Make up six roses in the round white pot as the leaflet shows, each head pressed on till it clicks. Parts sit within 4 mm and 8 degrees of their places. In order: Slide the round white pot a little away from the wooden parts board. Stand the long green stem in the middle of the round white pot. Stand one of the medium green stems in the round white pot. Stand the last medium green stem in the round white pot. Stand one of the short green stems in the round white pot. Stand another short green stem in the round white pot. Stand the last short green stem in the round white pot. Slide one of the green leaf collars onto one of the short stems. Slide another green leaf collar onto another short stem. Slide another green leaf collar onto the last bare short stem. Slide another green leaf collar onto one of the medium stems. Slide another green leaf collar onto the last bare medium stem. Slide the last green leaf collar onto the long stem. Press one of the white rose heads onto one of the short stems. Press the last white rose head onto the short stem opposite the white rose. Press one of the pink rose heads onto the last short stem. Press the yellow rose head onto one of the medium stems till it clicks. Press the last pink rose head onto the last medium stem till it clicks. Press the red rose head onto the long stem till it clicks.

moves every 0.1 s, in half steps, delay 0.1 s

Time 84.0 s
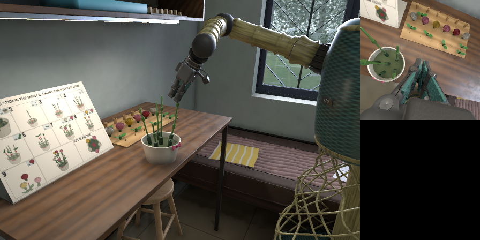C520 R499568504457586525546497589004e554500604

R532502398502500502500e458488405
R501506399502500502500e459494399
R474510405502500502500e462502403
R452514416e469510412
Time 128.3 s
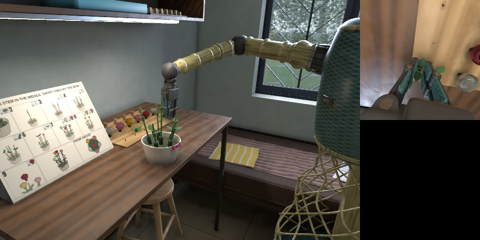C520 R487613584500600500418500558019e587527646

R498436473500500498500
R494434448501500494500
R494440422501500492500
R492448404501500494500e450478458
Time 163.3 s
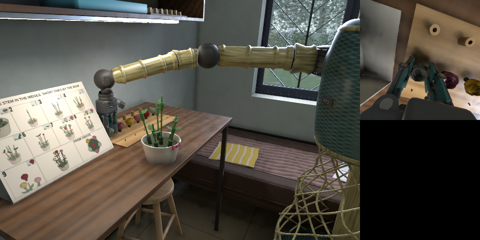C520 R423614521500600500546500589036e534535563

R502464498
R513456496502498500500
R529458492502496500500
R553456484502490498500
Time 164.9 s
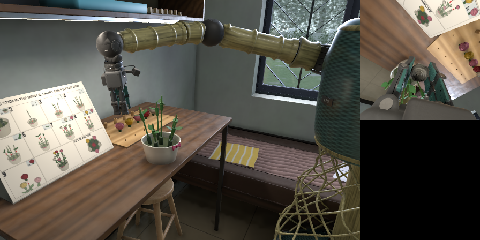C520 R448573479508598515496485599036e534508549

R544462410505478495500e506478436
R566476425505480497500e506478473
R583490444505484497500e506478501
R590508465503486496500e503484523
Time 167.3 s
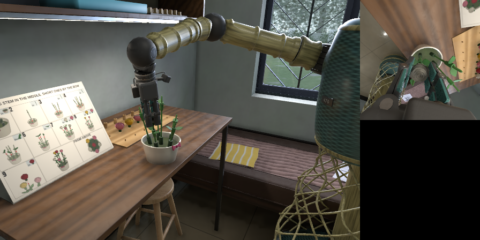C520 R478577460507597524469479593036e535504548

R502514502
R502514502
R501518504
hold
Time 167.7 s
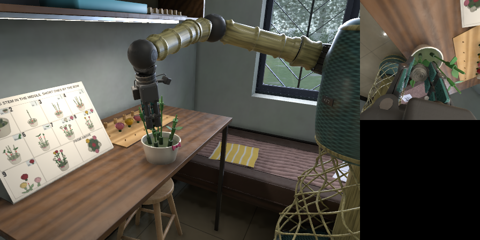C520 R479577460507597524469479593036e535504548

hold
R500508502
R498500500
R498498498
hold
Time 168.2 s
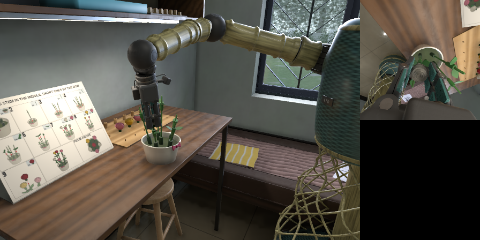C520 R479578460508597524469479593036e535504548

hold
hold
hold
R500498498
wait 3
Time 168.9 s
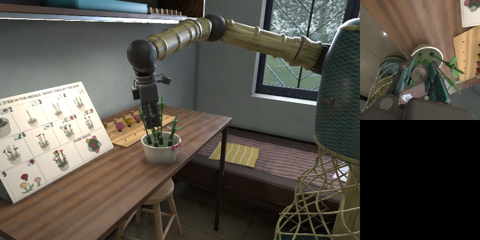C520 R479577460508597525469479593036e535503548

R500498500500500500519
hold
R500500498
hold
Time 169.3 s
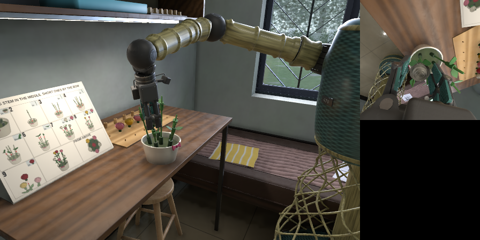C520 R478577460508597525469479593055e535503548

R498490498
R499470494498502500500e502492498
R503444490498504502500e504480499
R511424494500506502500e510466503
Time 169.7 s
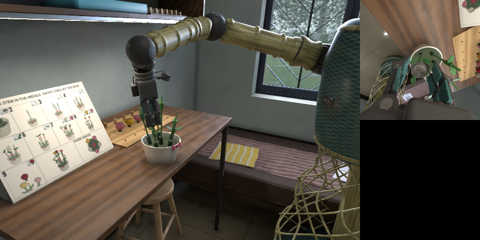C520 R478571459508597524470480593055e536501547

R527414508500506502500e515452521
R545418525498508502500e519450547
R557430551498510502500e525454577
R560450574498512502500e528466597
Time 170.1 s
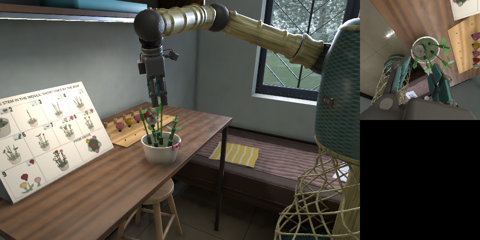C520 R487554464507597522476480595055e540491557

R555474587498512502500e528480605
R544492598496512499500e531492612
R531508604496514499500e532504610
R518520608498514502500e532514606
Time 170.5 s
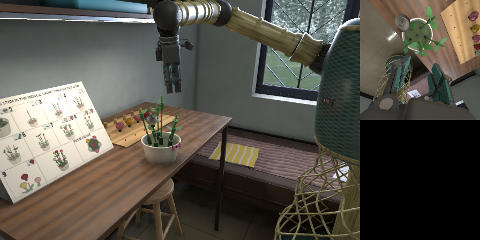C520 R496551481507598519484482597055e545488575

R508528608498516502500e533520600
R498534607496518501500e534526594
R490536604496518501500e537524589
R484536603495516503500e536530582
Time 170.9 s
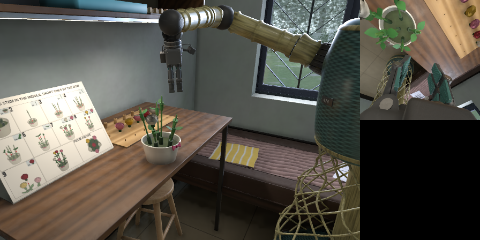C520 R497557504507599515496485599055e552492597

R481536600495518503500e535530574
R477540600495518503500e536532570
R473540597497518504500e535534564
R469540596497518504500
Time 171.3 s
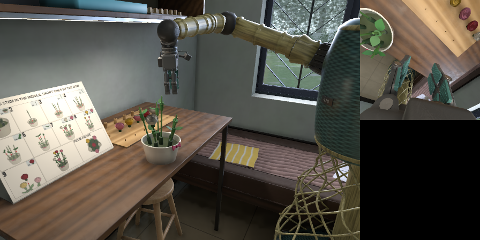C520 R491566529506599510511489599055e562500617

R467540594495518505500
R467540594495518505500e533532550
R467540596497518506500e532532545
R465540594497516504500e528530539
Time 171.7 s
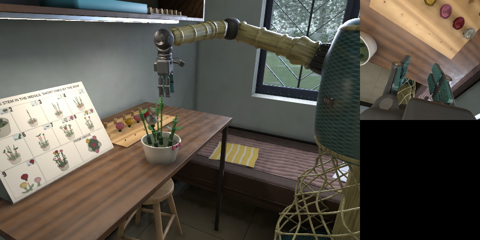C520 R484575549504600506525493597055e569507628

R461540593497514504500e525530534
R462542591497514504500
R462542591497514504500
R462542589497512504500e515528521
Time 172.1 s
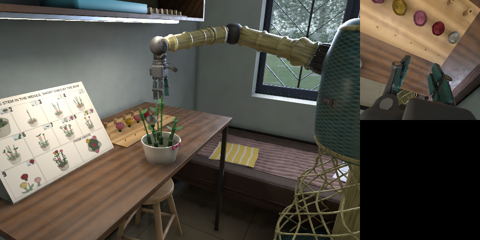C520 R477583567503600504534496594055e573511633

R462544589497512504500
R460548589497510504500
R463548583497510504500
R466548576499508504500e503526507
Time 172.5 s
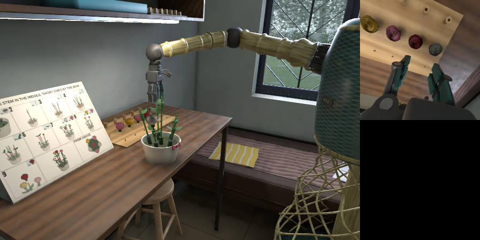C520 R468593587502600501542499591055e576516636

R475544559499506504500e499526504
R482538536500504502500e496520499
R492524515500504502500
R498508502
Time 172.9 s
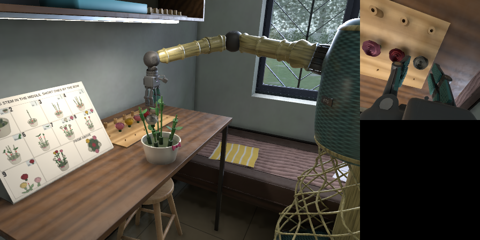C520 R463603599501600500546500589055e575521637

R500500500502500502500
R500498498
hold
R500506498
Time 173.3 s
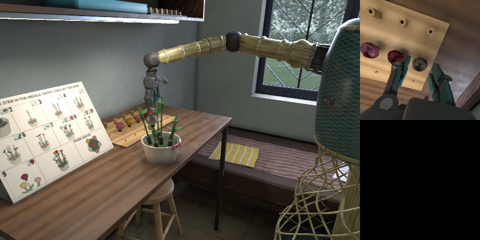C520 R463603599500600500546500589055e575522637

R502520500
R502532500
R502538500
R500536498
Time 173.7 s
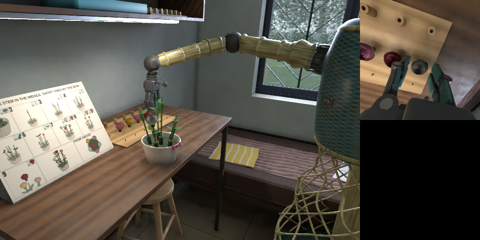C520 R463610599500600500546500589055e575524636

R500528498
R500518498
hold
R502500498
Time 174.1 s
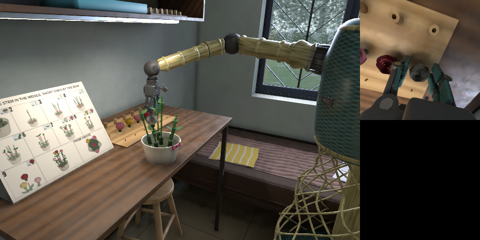C520 R463614599500600500546500589055e574525636

hold
hold
R500498500500500500460
R500498500500500500460
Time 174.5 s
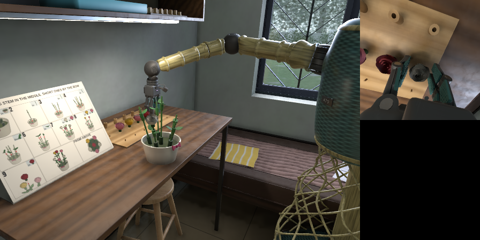C520 R463614599500600500546500589054e574525636

R500498498500500500460
R500498498500500500462
hold
hold
R500490498e502506502
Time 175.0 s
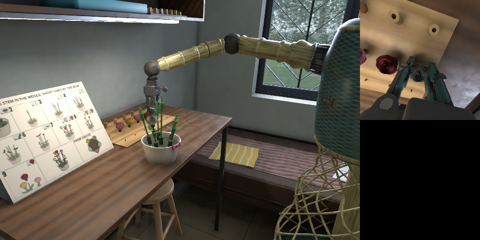C520 R463614599500600500546500589036e574525636

R500472498
R503456494
R505444483
R512440463500500502500
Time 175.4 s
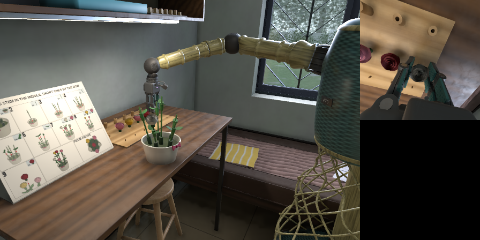C520 R463609599499600500546500589036e575524636

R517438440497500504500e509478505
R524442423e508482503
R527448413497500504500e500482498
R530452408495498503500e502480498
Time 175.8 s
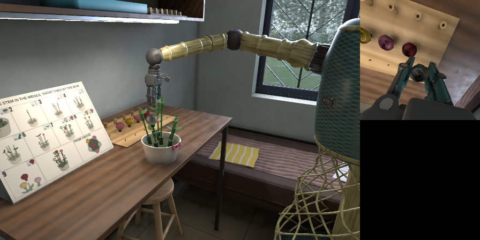C520 R467597587497600499546502589036e576519637

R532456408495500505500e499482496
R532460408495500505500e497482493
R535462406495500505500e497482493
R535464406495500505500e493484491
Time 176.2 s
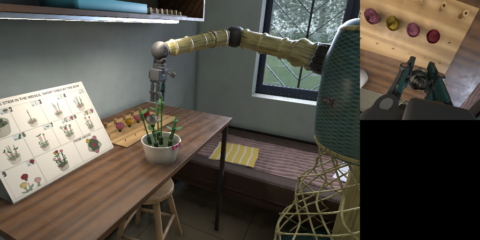C520 R473587568493600496546507589033e577515637

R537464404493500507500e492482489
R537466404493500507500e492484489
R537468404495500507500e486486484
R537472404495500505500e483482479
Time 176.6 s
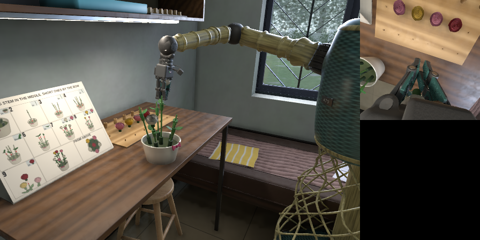C520 R482579545487599492546513588010e574510633

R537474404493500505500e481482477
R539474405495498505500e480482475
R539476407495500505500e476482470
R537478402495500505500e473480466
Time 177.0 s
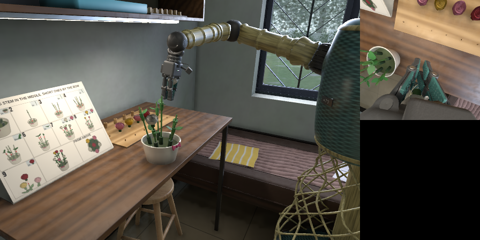C520 R490573524483598489544518588010e569506627

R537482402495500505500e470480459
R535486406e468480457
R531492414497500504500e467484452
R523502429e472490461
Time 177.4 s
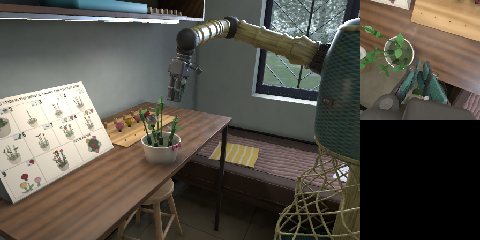C520 R497570506480597487544521587010e564502620

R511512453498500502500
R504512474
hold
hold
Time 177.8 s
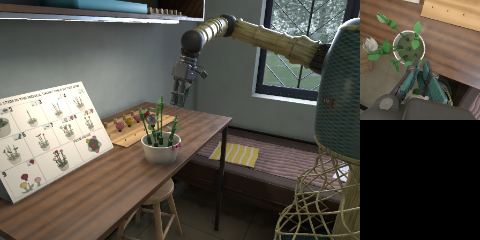C520 R500571495478597486544523587010e559501613

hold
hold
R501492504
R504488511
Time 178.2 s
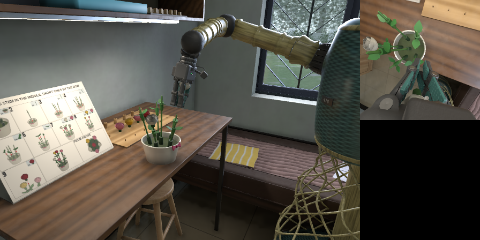C520 R500571495478597485544523587010e559501613

R508502526502500498500
R506528541503500494500
R498558552505500491500e512530528
R491580557508500489500e505540521
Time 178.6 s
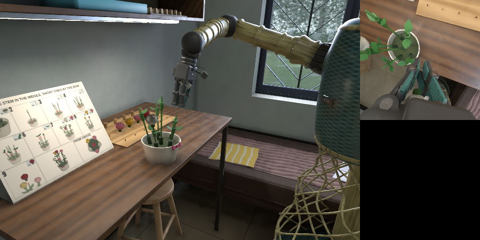C520 R501576503482597487545520587010e562504619

R484592554510500487500e495540507
R479596547510500485500e486538496
R481598546513500484500e483540491
R485596548512500486500
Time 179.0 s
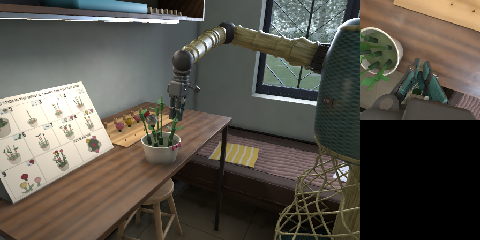C520 R497597515493600495546508588010e560513619

R490586551508500489500
R495572548505500493500e502532510
R499552534505500497500
R501538518
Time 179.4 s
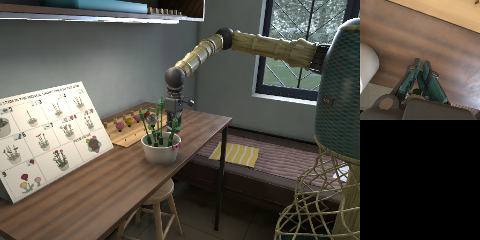C520 R495612524499600499547501589010e560518620

R501528504
R502522500
R500512500
R500504500
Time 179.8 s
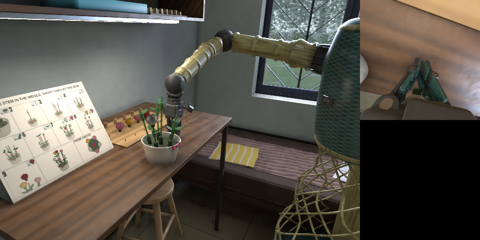C520 R495618525499600500546500589010e559520619

R502500498500500498500
hold
hold
R500500500500500500517
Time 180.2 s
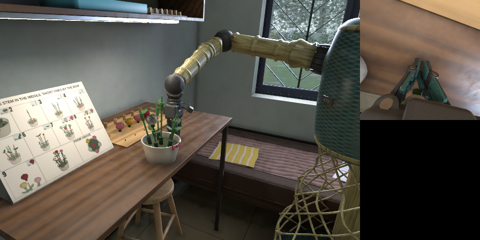C520 R496619525500600500546500589010e559520619

hold
hold
hold
hold
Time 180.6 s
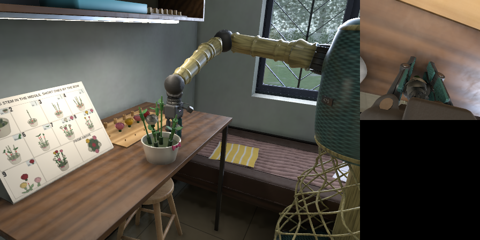C520 R495619525500600500546500589032e559521619

hold
R500498498500500500513
hold
hold
R500500500
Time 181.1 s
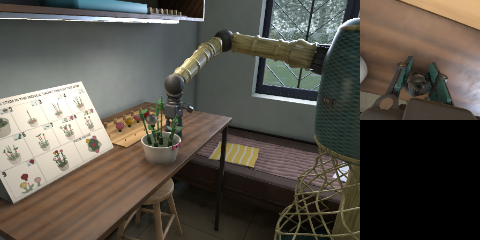C520 R495619525500600500546500589045e559520619

hold
hold
hold
hold
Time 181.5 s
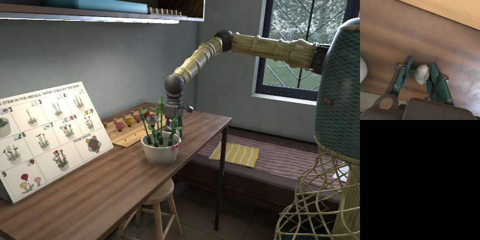C520 R495619525500600500546500589045e559520619

hold
hold
hold
R500500498500500500513
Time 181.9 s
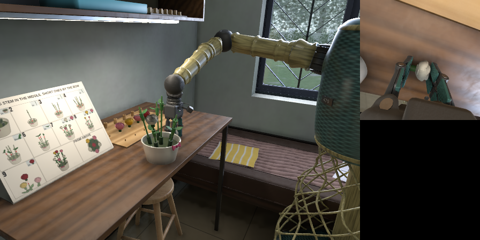C520 R495619525500600500546500589045e559520619

hold
hold
R500498500
hold
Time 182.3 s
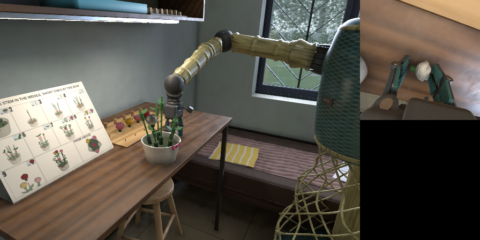C520 R495619525500600500546500589058e559520619

R500488500
R500470500e507492507
R502454498e509484507
R502448498500498500500e509480507
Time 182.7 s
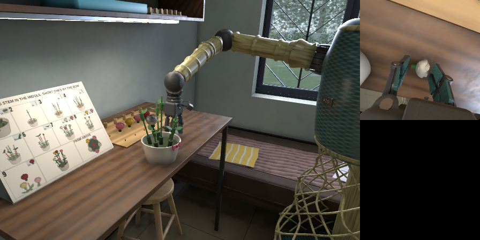C520 R495615526500600500546500589058e560520620

R500458498499490504500e509482507
R502478500499480506500e510492512
R503490505499472508500e513504518
R503492507497468510500e517502521
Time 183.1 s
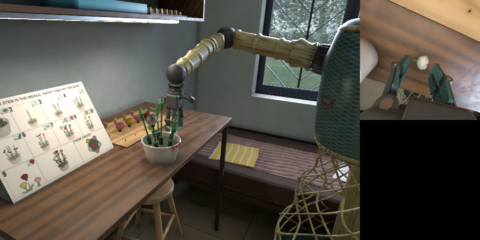C520 R496607526497600499537502593058e562516622

R503494505497466510500e519504523
R503492505497466510500
R503494505497466510500
R501496504497464510500
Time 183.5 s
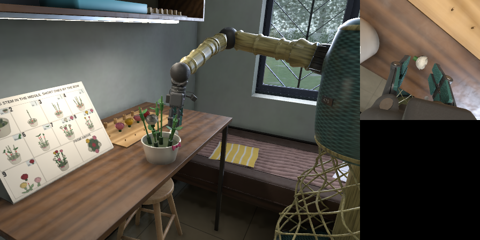C520 R496606527489599494509507599058e567517627

R501496504497464510500
R501496504497466510500
R501498504497466510500e521512523
R501498504497466510500
